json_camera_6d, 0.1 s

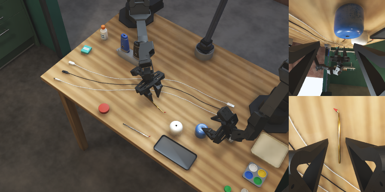R 46 7 1473, 21 73 65, -73 56 -39, 34. L 277 120 1360, -61 -15 77, -68 61 -41, 66. Camera 1257, 0 -57 -82
{"right": {"position": [0.046, 0.007, 1.473], "rotation": [0.650, 0.393, -0.650, -0.731, 0.557, -0.394], "gripper": 0.034}, "left": {"position": [0.277, 0.120, 1.360], "rotation": [0.410, 0.776, 0.479, -0.675, 0.611, -0.413], "gripper": 0.066}}

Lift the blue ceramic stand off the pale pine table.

{"right": {"position": [0.046, 0.016, 1.482], "rotation": [0.634, 0.380, -0.673, -0.744, 0.537, -0.398], "gripper": 0.034}, "left": {"position": [0.263, 0.125, 1.363], "rotation": [0.383, 0.775, 0.503, -0.680, 0.605, -0.414], "gripper": 0.066}}
